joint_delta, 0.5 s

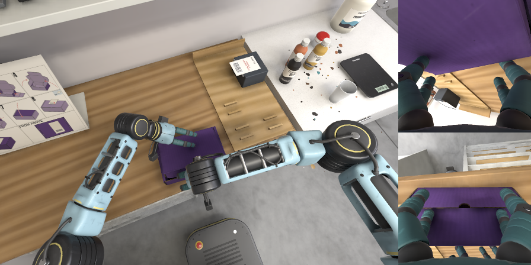R joints 82 11 -97 98 71 -83 0, 424 37 986, 17 -1 -99, 3 100 0, 103, tips 18 -60 131, 19 60 131, -19 61 131, -19 -60 131. L joints 67 27 -70 69 91 -69 -93, 579 57 993, 5 -51 -86, 61 70 -38, 101, tips 19 58 131, 19 -59 130, -19 -57 131, -19 57 131. Torso joints 797. Base. Camera 316 75 1638, 36 -13 -92, -31 -95 1

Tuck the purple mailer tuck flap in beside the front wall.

R500501501508500497506501t500500500i500500500m500500500r500500500 L505504475538445522540484t500498501i500508503m500500500r500500500 B500500500
